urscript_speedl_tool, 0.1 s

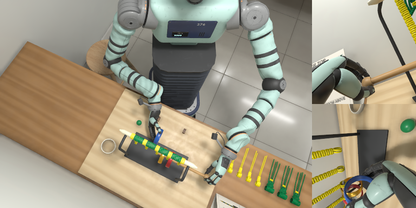R 4 971 162, 31 -26 -91, -25 90 -34, 66, tips 13 0 105, 18 77 106, 4 79 105. L 208 958 -8, -54 73 -42, 13 57 81, 17, tips 13 -25 104, 19 -55 105, 3 -55 105. Base. Camera 1895, 0 95 30, 100 0 0

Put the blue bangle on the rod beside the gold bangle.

speedl(in_tool([0.008, 0.004, 0.013, 0.00, 0.00, 0.00]), a=5) # right
rq_move(93) # right
set_thumb([0.000, 0.000, 0.000]) # right
set_index([0.000, 0.000, 0.000]) # right
set_middle([0.000, 0.000, 0.000]) # right
speedl(in_tool([0.000, 0.000, 0.000, 0.00, 0.00, 0.00]), a=5) # left
rq_move(247) # left
set_thumb([0.000, 0.000, 0.000]) # left
set_index([0.000, 0.000, 0.000]) # left
set_middle([0.000, 0.000, 0.000]) # left
set_base([0.000, 0.000, 0.00])
